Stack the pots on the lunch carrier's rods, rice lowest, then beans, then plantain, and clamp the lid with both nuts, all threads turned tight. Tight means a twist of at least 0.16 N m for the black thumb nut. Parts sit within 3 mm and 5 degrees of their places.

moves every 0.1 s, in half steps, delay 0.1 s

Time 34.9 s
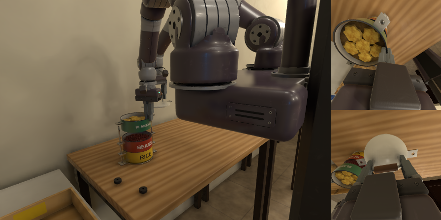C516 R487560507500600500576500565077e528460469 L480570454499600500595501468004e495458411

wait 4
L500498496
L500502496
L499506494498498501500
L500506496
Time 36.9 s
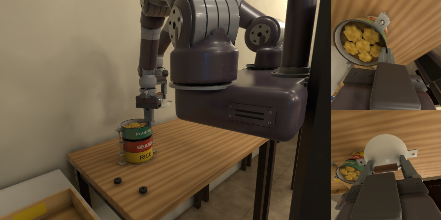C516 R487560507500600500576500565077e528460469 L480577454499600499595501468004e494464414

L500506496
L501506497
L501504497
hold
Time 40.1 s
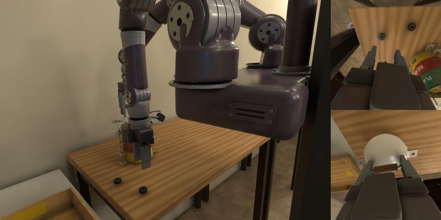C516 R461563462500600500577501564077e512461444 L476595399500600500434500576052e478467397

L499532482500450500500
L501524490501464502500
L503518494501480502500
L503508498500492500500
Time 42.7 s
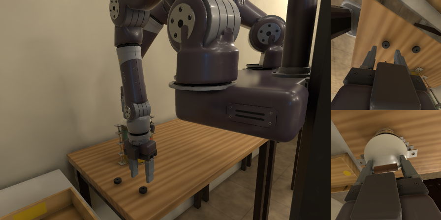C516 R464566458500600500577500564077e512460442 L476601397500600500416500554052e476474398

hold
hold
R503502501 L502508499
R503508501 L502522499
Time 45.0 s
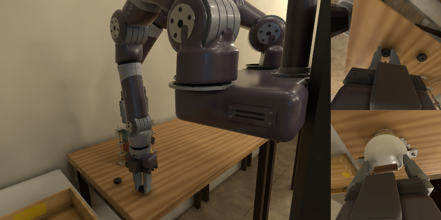C516 R464570459500600500576500565094e511463443 L476609397500600500414500551026e475483399

R503468498 L478430485500484500500
R503452498 L460420475500478500500
R500440496500500500460 L446420467500472500500
R495450475500498500460e506482494 L436424461498468501500e461428449
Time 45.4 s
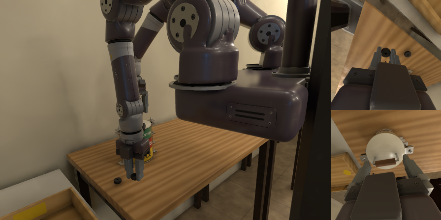C516 R465561458500600500576500565089e514456442 L468594392500600501407500537026e470467390

R487470454500492500463e504494486 L429428460498468501500e461434449
R481492428502482499500 L426432460499468498500
R477508407502476499500 L427436457499468498500
R473522398500472500500 L425440453500470500500
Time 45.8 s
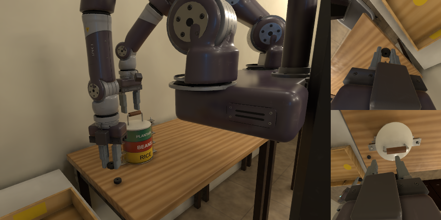C516 R460558444500600501568499573052e512456433 L452580384500600501401500514026e464453377

R473532400498470501500 L426444455498470501500
R474544407498470501500 L436450461498474501500
R479558415498470501500 L448458470498478501500
R483574427498470501500 L463470480498486501500
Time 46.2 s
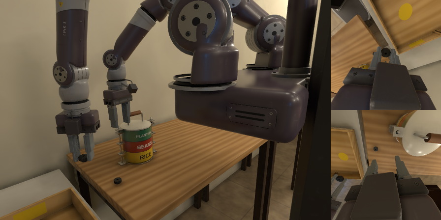C516 R454568423501600500550499587052e507465422 L438569376500600501400500495026e462446367

R486586439499470503500 L480482489500492500500
R490594455499470503500 L493492495
R494598469498472501500
R497590483498476501500
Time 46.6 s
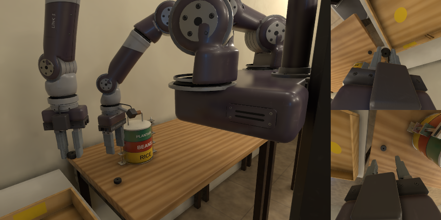C516 R452588412501600500530500595052e502483415 L434567374500600501400500491026e462445366

R500574493499480503500
R501552497499486503500
R502532499
R503514501501498502500
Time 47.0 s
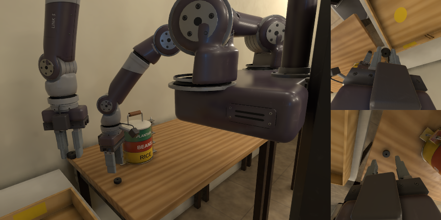C516 R451601411500600500519500598052e501495415 L434567374500600500400500492026e462445366

hold
hold
hold
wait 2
R505498501
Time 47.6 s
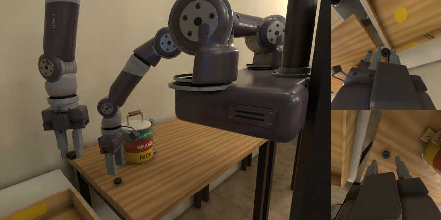C516 R451601411500600500519500598052e501495415 L434567374500600500400500492026e462446366

hold
R504498502 L504496502
hold
hold
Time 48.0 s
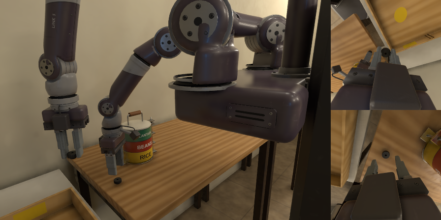C516 R451601411500600500519500598052e501495415 L434567375500600500400500492026e462445366

R503510501
R503524501
R503540501
R502550499
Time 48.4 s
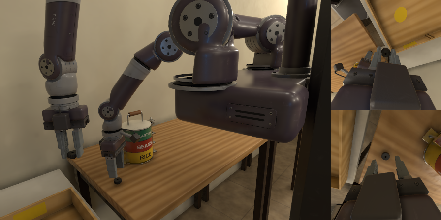C516 R451606411500600500519500598052e502501415 L434567375500600501400500492026e462445366

R504542500
R503526501
R503512501
R502504499498500501460
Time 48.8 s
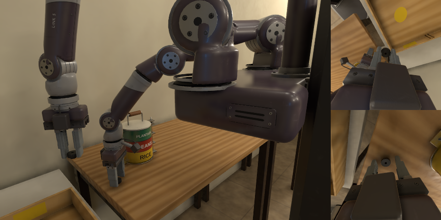C516 R452613412500600500519500598052e502508415 L434567375500600500400500492026e462445366

R502500499498498501460
R503500501500496500460
R504498500500496500490
R504498500500498500490
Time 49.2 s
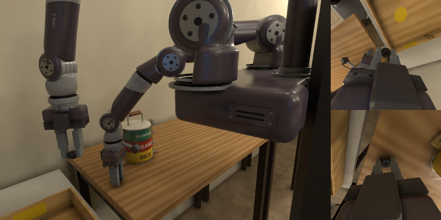C516 R451613411500600500517500599027e502509415 L434567375500600501400500492026e462445366

R503498501500500500490
hold
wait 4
R504486500
R504472500501498502500
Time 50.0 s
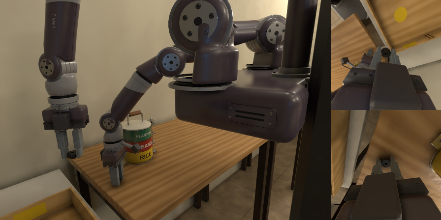C516 R451613411500600500517500599027e502508415 L434567375500600500400500492026e462445366

R507446505501490502500
R519426512500480500500 L503498498
R533414525499464498500e497392515 Le501502497
R545414534501448497500 L504498502
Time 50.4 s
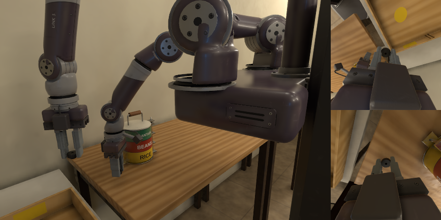C516 R455599414499600500501500600027e502489417 L434567374500600501400500492026e462446366

R556418544501440497500 L506496515
R563426549501438497500 L511496531
R566428554501436497500 L514494556
R564432558502436499500 L519494581
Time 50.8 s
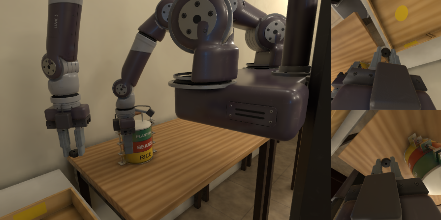C516 R465584423499600500462500593027e507467423 L436567379500600500400500491026e463446370

R557432562502438499500 L525492599
R549432569501438497500 L527492607
R542432573501436497500 L526492610
R532432576502436499500 L526492610
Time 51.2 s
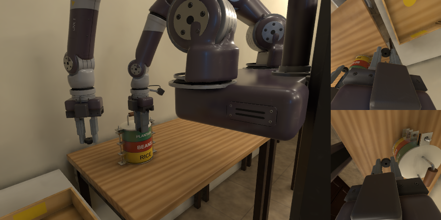C516 R476570437499600499424500565027e515452432 L440566400499600499400499492026e468447383

R523432579502438499500 L527492611
R516434583502438499500 L527492611
R511442586502438499500 L526492610
R507454584502442499500 L526492605502500499500
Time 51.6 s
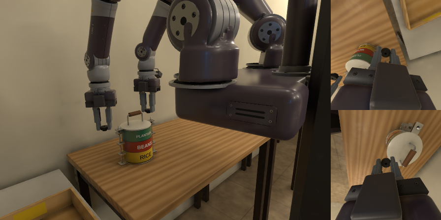C516 R480556454499600499403499524027e523444441 L445564424499600499400499492026e474451396

R504482574502450499500 L523492593
R504512560502458499500 L518494575
R502536540502462499500 L512496553
R501550522501464502500 L508496530
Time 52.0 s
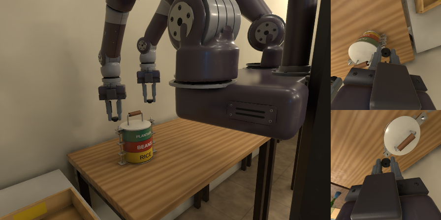C516 R480554469500600499401500488027e523448448 L449564443500600499400499492026e477456404

R502542508501476502500 L504496511
R502526499501488502500
R501512497
R501502497500498500500
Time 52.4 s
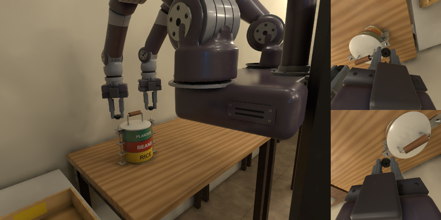C516 R481562471500600499404500473027e521452450 L450563446500600500400500492026e477456405

hold
R502498499
hold
L502498499
R502498496 L501498497
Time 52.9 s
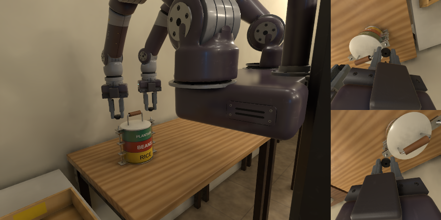C516 R480563471500600499404500472027e521452450 L450563446500600500400500492026e477456405

hold
L501498497
R501498497
hold
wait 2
